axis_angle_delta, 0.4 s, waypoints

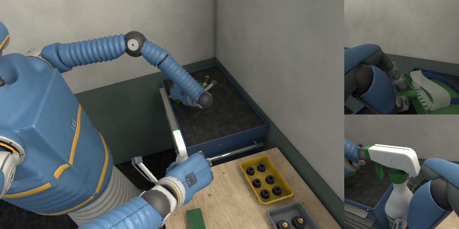R 535 -239 176, -8 61 -79, 99 14 0, 49, tips 26 36 198, 36 112 200, 7 111 200, -22 106 194. L 683 330 57, 15 62 -77, 71 -61 -36, 16, tips 27 -57 197, 37 -100 200, 7 -98 200, -22 -94 193. Camera 493 -647 849, 6 72 -69, 96 -23 -15

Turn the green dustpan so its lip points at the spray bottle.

right position: 4.1 4.0 0.6; rotation: -0.14 0.09 -0.99 1.7; gripper: 3.4; thumb: 0.3 2.6 -0.6; index: 0.0 -1.8 -0.4; middle: 0.0 -0.8 -0.3; ring: 0.0 -0.3 -0.1
left position: -1.0 0.9 -0.1; rotation: -0.02 0.01 -1.00 17.6; gripper: 0.0; thumb: 0.2 -2.1 -0.7; index: 0.0 1.3 -0.4; middle: 0.1 0.7 -0.3; ring: 0.0 0.1 0.0
